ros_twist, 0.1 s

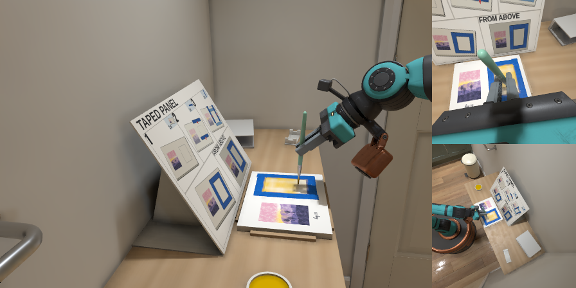R 524 140 123, 64 37 -67, 61 -77 16, 11. Camera 94 714 409, 75 -56 -36, -61 -79 -6

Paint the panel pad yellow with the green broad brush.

twist: {linear: {x: -0.009, y: 0.003, z: 0.001}, angular: {x: 0.00, y: 0.00, z: 0.00}}
gripper: {position: 0.000}
